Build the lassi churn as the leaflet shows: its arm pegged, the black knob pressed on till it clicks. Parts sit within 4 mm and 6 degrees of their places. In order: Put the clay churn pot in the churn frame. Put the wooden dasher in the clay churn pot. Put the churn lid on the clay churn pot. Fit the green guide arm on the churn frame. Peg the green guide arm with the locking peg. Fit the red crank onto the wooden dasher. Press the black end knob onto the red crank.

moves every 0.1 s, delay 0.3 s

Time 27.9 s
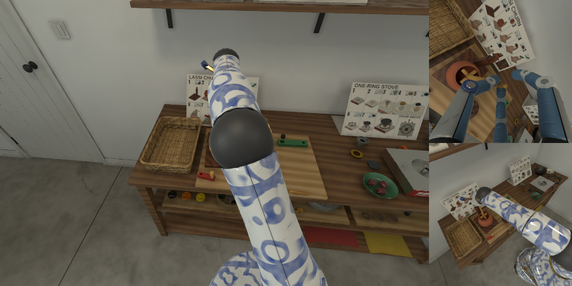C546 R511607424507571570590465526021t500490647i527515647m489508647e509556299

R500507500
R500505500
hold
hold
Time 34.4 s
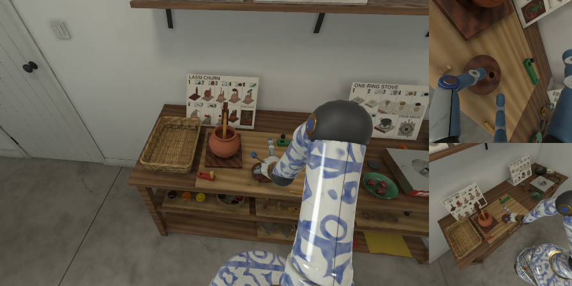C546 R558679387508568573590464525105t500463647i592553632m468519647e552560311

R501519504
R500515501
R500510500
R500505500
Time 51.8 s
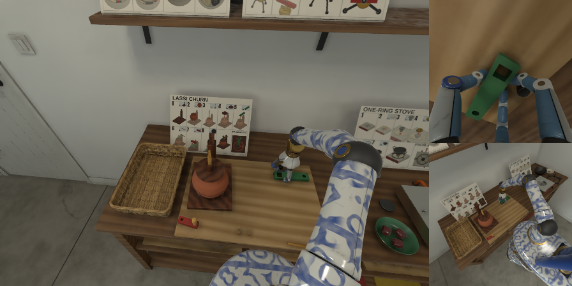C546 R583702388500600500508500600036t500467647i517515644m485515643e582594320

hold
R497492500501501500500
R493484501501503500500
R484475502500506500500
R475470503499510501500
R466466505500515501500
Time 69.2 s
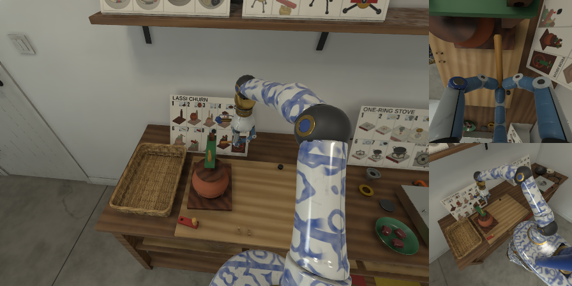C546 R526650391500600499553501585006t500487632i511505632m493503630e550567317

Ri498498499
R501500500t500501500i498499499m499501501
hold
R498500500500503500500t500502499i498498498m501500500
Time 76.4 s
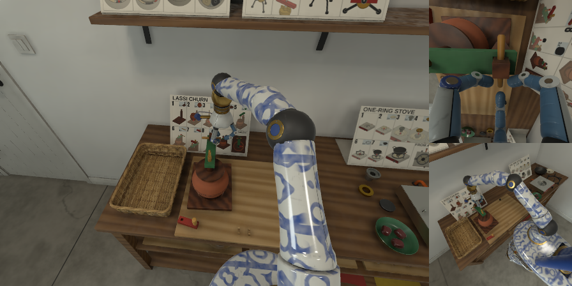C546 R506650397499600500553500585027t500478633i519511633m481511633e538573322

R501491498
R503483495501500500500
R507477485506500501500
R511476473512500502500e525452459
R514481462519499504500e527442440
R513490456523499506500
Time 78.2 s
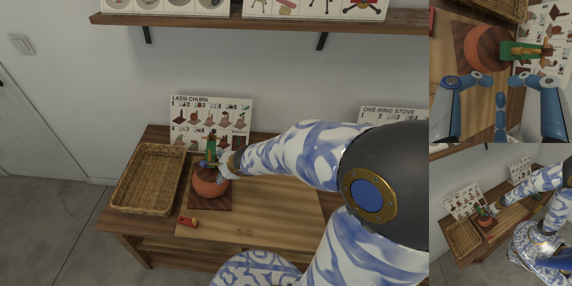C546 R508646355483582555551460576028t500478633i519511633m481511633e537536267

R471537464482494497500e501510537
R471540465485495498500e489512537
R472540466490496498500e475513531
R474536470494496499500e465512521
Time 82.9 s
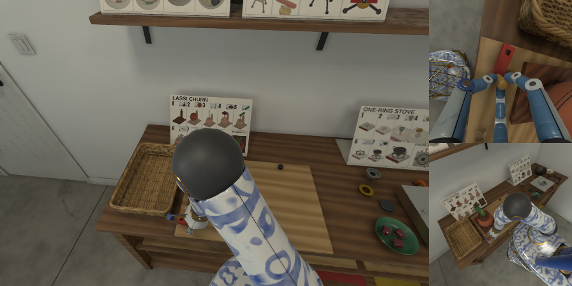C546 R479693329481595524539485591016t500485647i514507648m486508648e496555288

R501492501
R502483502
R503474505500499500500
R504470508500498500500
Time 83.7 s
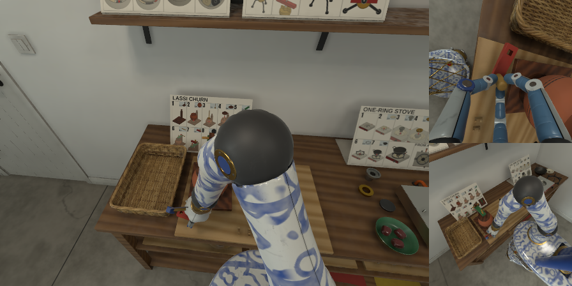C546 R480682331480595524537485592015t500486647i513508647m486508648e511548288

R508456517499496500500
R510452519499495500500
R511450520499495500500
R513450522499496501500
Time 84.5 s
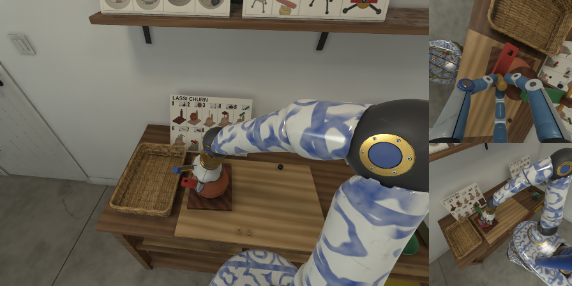C546 R488644345478595522527484595015t500486647i513508647m486507648e547540281

R523462532499497501500e518507511
R525471535499497501500e520511519
R525483536e517514524
R522494534500499500500
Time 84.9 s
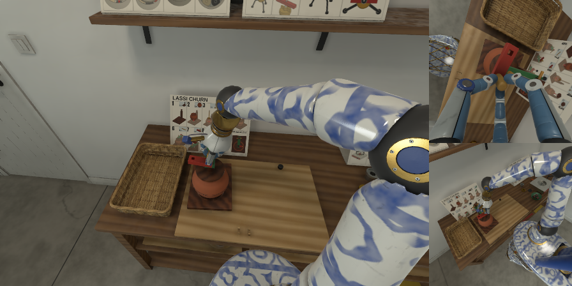C546 R497625357477595520522486596015t500486647i513508647m486507648e552540279

R516501527
R510504518
R504503508
hold
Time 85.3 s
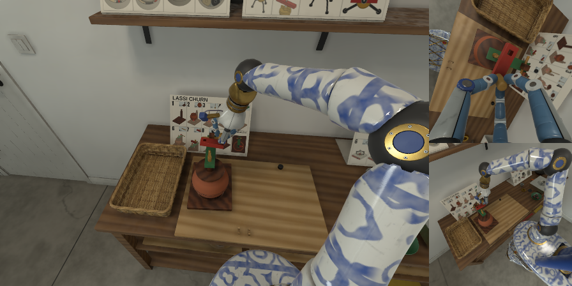C546 R507619370476595518520487597015t500486647i513508647m486507648e560545287

hold
hold
R501502492500498496500
R502505485499497494500
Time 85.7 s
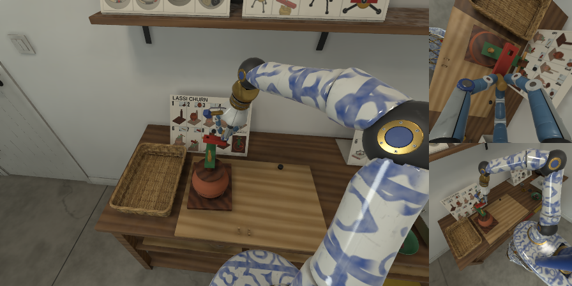C546 R508620374476595518520486597015t500486647i513508647m486507648e561547291

R502505484499497494500
R502506488
R501507493
R500509496
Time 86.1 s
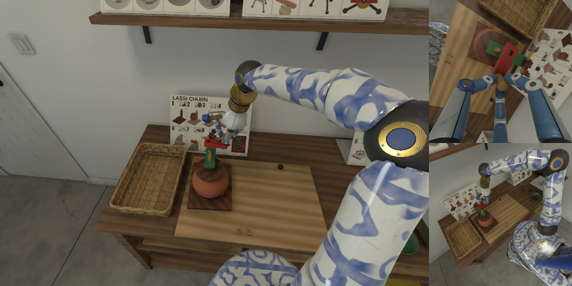C546 R509622370480597517517486598015t500486647i513508647m486507648e560546289

R500510499
R500511500
R500509500
R500507500
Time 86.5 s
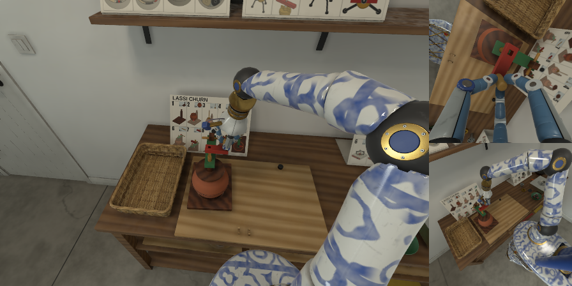C546 R509625367482597517515486598015t500486647i513508647m486507648e559545287

hold
hold
hold
R500502500
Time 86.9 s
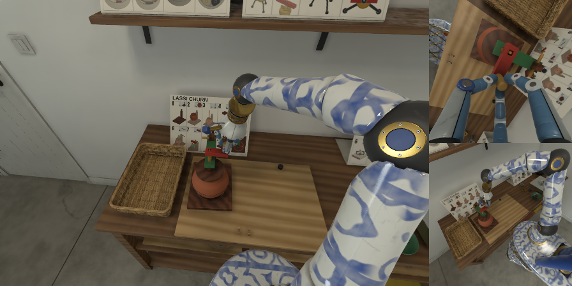C546 R509629367482597517515486598015t500486647i513508647m486507648e559546288

R500504500
R500506500
R500506500
R500505500
R500504500
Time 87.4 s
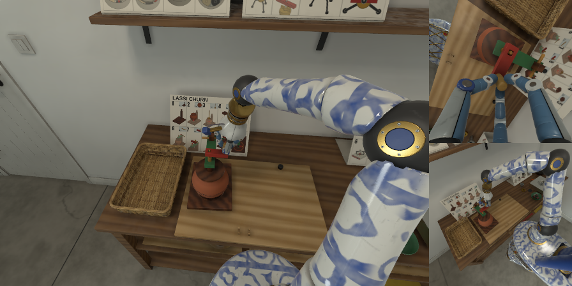C546 R509629367482597517515486598015t500486647i513508647m486507648e559546289

hold
R500501500
hold
hold
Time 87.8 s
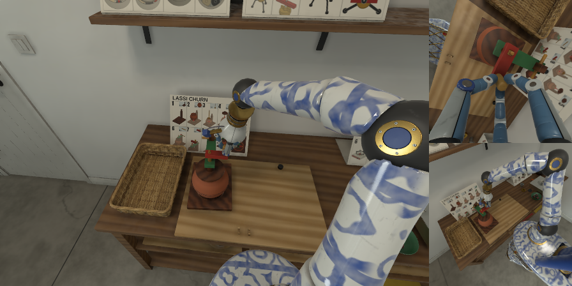C546 R509632367482597517515486598015t500486647i513508647m486507648e559546289

R500500501499497500500
R500500503499494500500
R501500504500492500500
R500500505501491500500e508507508
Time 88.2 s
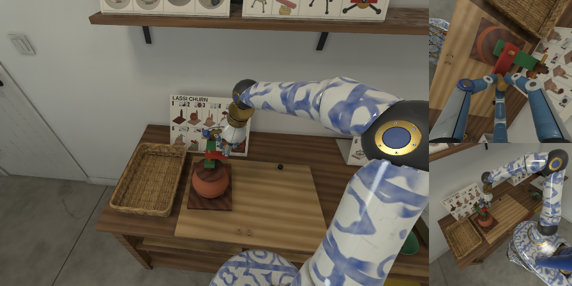C546 R509632367482597517515486598015t500486647i513508647m485507648e559546289

R500500504500492499500
R500500504500493500500
R500500502500496500500
R500500500500499500500
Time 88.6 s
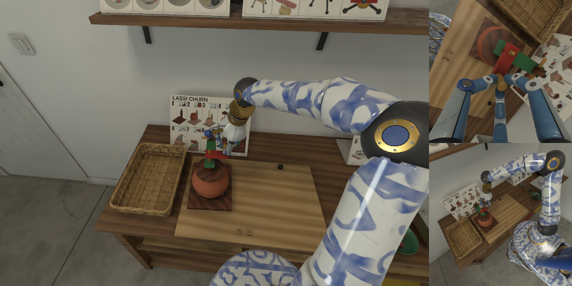C546 R509632369480597515505486599015t500486647i512508647m485507648e562549292

R500500498500504500500
R500500496500507500500
R500500495500509500500
R500500496500508500500
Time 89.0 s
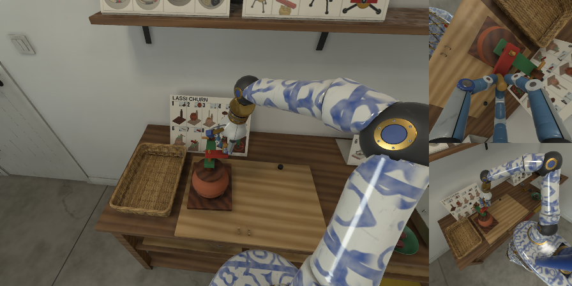C546 R509632370480597513499486599015t500486647i512508647m485507648e563550294

R500499497500505500500
hold
R500500500
hold
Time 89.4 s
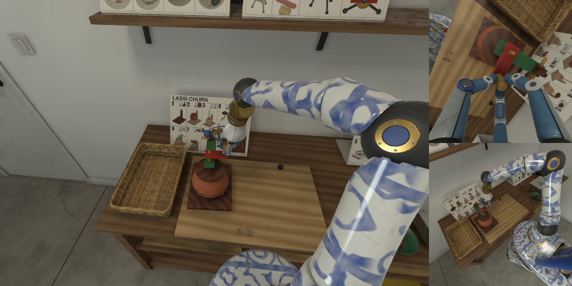C546 R509632368481597515510486599015t500486647i512508647m485507648e561548291

Rt500501500i500499500m503500499
Rt500491503i508503503m495504502
Rt500470506i527514506m476515505
Rt500450504i546526503m456526502
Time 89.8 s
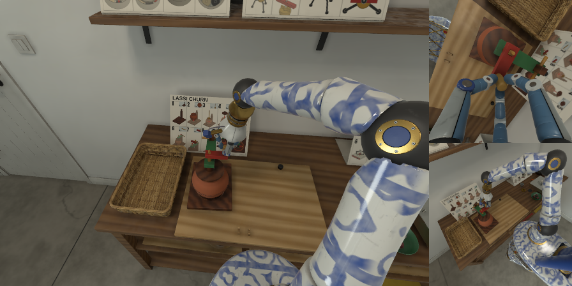C546 R509632368482597516511486598015t500486647i512508647m485507648e560547291

Rt500445498i550529497m450529497
Rt500461495i537521494m463521494
Rt500477494
hold
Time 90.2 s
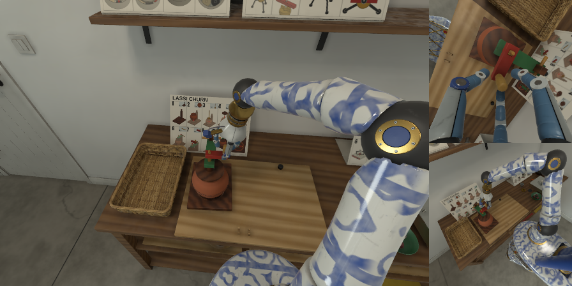C546 R509632368482597516511486598064t500459653i534520653m466520653e560547291

hold
Rm499501499
R500499500t500506500i498499500m502499500
R500494500t500513500i493496500m507496500
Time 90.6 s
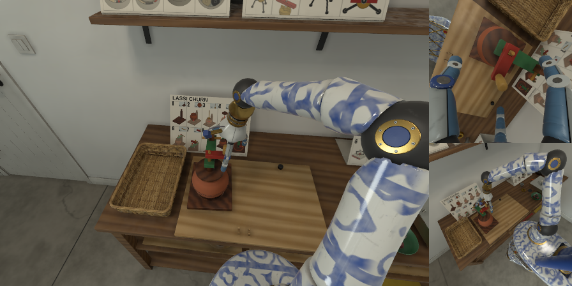C546 R509632368482597516511486598142t500418647i570540647m430540647e560547291

R501488500t500513500i490495500m510494500
R504483500t500510499i491495499m509495499
R508481501501500500500t500507500i491495499m508495499
R516486503504500501500t500505500i491495499m509495499
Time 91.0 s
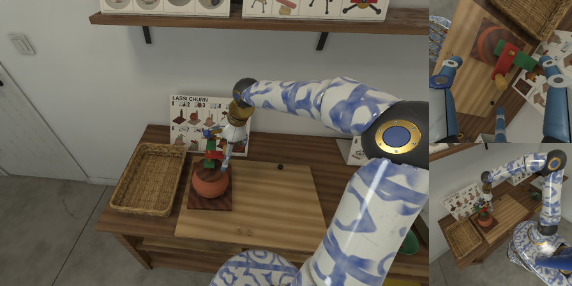C546 R509631368482597515511486598140t500423647i568539647m432539647e560547290

R526495504507500501500t500505500i490494500m510494500e512495482
R533505504512500502500t500505500i489494500m511494500
R535514506516499502500t500506500i489494500m511494500
R534519506520499502500t500507500i489494500m511494500
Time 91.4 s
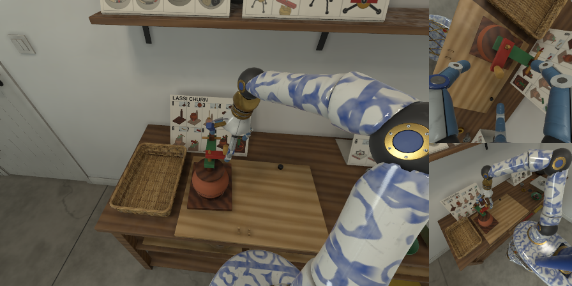C546 R513625368481597518511484598114t500435647i556532646m444532646e561545286

R533522507522500501500t500508500i489494500m511494500
R532524507524500499500t500508500i489494500m510494500
R529526508524500498500t500509500i490494500m510494500
R527528508522501496500t500509500i490494500m510494500
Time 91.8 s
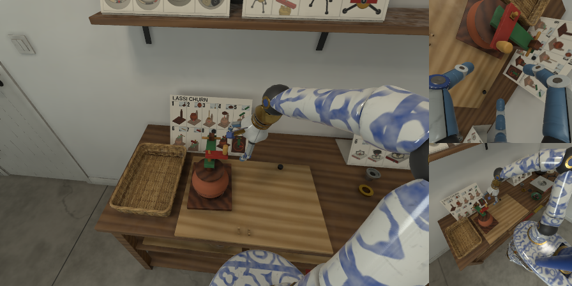C546 R525628371479591535511467594094t500440647i545526646m455526646e566543276

R526528509520501495500t500511500i496497500m504498500
R526527510516500494500t500512500i496497500m504498500
R527527510512501492500t500512500i497499500m503498500
R528529511507502490500t500502499i496498499m504497499
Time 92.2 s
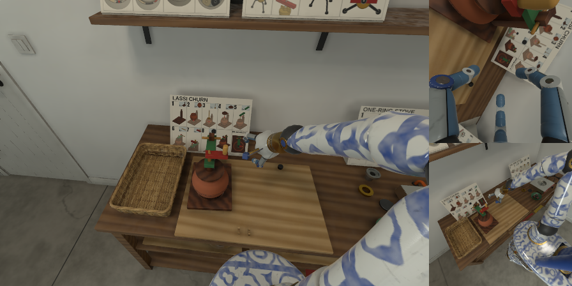C546 R539640376481573565510435575066t500452647i532519647m468519647e564541273

R525531511503502489500t500510497i484491495m516490495
R524531512501502487500t500504500i500499500m501500500
R524531512501503486500t500509499i492495498m508496498
R523531512500504485500t500500502i507504503m493505503
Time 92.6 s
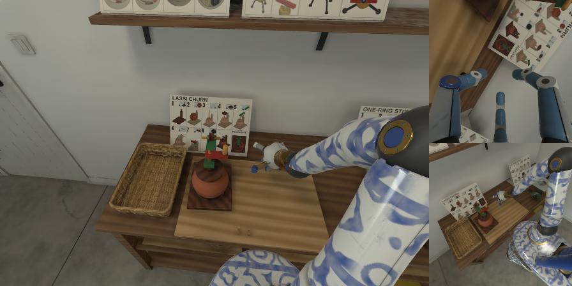C546 R550651380489562577503422563050t500465647i528516646m472516646e560545285

R523531512499504485500
R523531512498504487500t500497501i506504502
R524531512498503488500
R523530512499503489500
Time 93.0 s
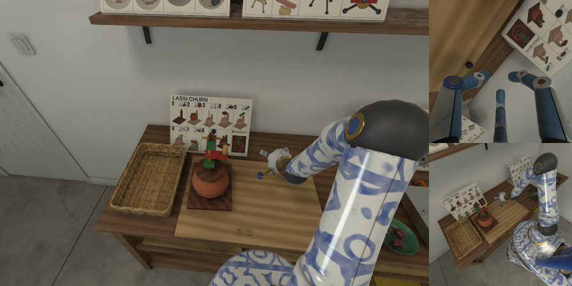C546 R561665385503562578490422562036t500471646i521512645m479512645e559552299

R521528511499502491500
R519524509499501494500
R516520508
R512514506499501498500
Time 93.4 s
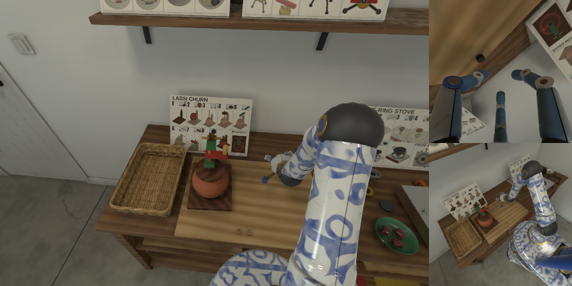C546 R572677389517562577479426564047t500468647i527516647m473516647e556562311

R508510504
R504505502500500499500
hold
hold
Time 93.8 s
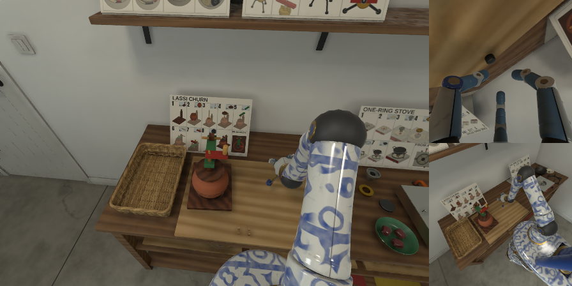C546 R579686392521562576476428565047t500468647i527516647m473516647e558570317

hold
hold
R501500503493500502500
R501501506485500505500
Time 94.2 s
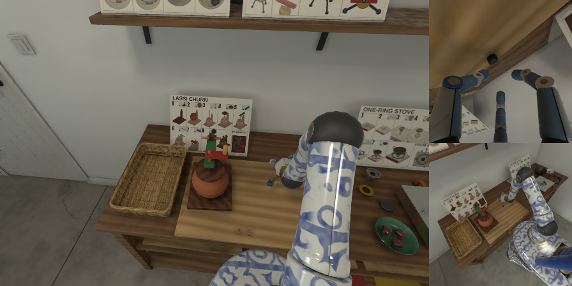C546 R580687393522562576475429565047t500468647i527516647m473516647e559571318

R502501508479500506500
R503501508475500507500
R503501509474500507500
R503503509474500507500
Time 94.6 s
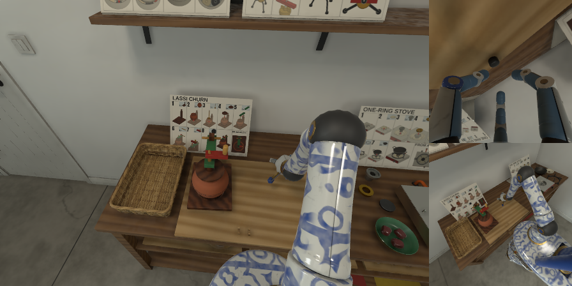C546 R580688394519572567478437575047t500468647i527516647m473516647e558570317

R503505510474500507500
R503507509474500507500
R503511508476500507500
R502515508479500506500
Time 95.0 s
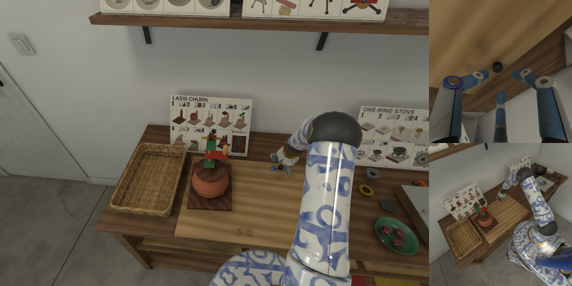C546 R581690397510593536483466593047t500468647i527516647m473516647e558572319

R501518505485500504500
R501518503492500502500
R501514501
R500510500
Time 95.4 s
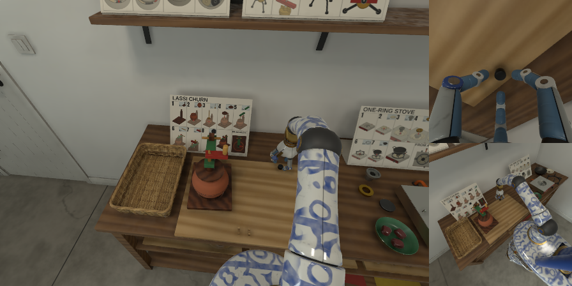C546 R582695400501600504485496599047t500468647i527516647m473516647e561590327

R500505500
R500502500
hold
hold
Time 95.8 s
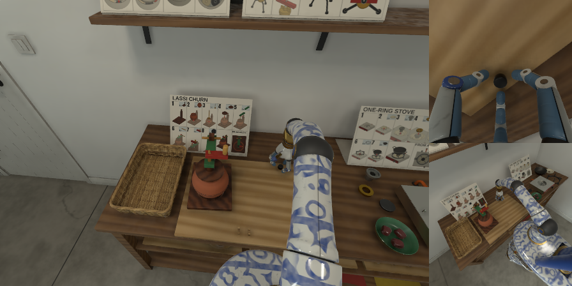C546 R582701400500600500485500599047t500468647i527516647m473516647e562600330

R500500500t500503500i497498500m503498500
R500501500t500505500i495497500m505496500
Rt500505500
Rt500505500i495497500m505497500
Rt500505500i495497500m506497500
Rt500505500i495497500m505497500
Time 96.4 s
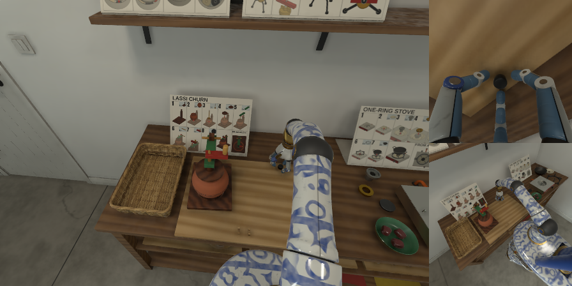C546 R582701400500600500485500599042t500471647i525515647m475515647e562600330

Rt500505500i495497500m506497500
Rt500505500i495497499m506497499
Rt500505500i495497499m506497499
Rt500501500i498499499m502499499
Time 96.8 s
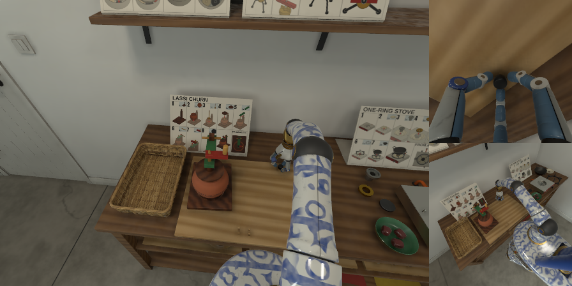C546 R582702400500600500485500599029t500477647i519511647m481511647e562600330

Rt500510495i486492493m514492492
Rt500520489i474485483m526485482
Rt500527484i467481474m533481474
Rm532482475
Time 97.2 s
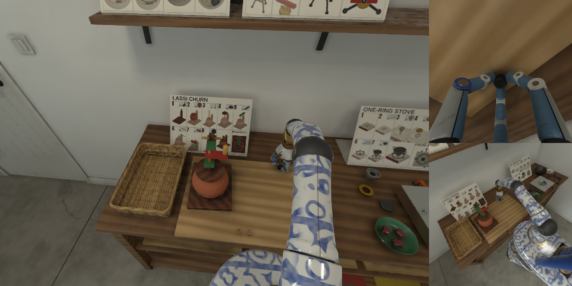C546 R582702400500600500485500599022t500480647i516510647m484509647e562600330

Rt500525485m531483476
hold
hold
R498491501
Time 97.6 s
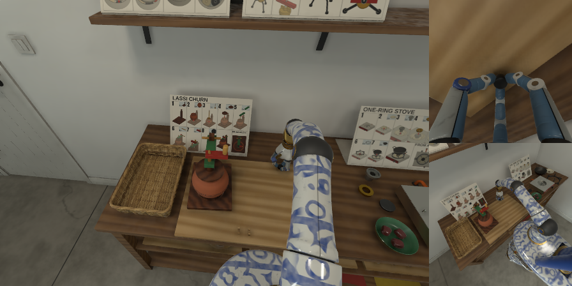C546 R582702400500600500485500599018t500482646i515509646m486507646e562600330

R494482501
R486472501
R479466501
R471461501
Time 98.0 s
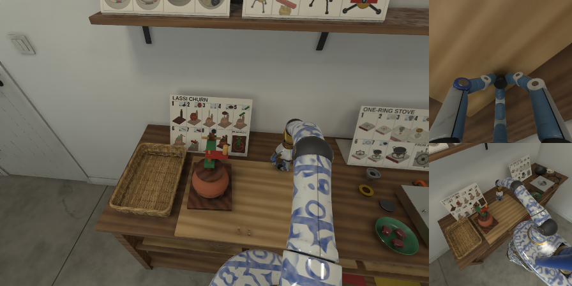C546 R582700400500600500485500599018t500483645i515509646m486507646e561600330

R466460501499500501500t500524486m532484476
R463460501
R463462499
R461463498
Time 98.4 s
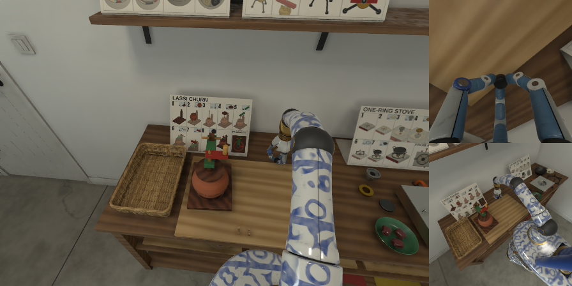C546 R574687401501600501485499599018t500483645i515509646m486507646e556589328

R460463497
R460464496499500500500
R460464495
R459466493
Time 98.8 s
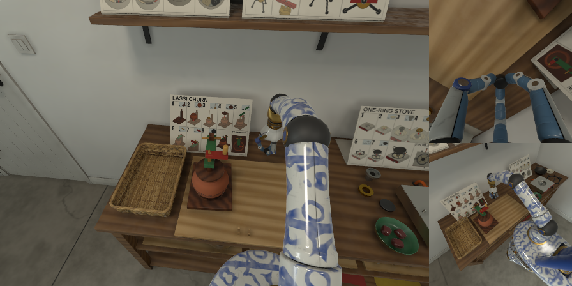C546 R558671401500600500485500599018t500483645i515509646m486508646e548579325

R459467491i468480474m532485476
R458468489
R458469488
R458470485
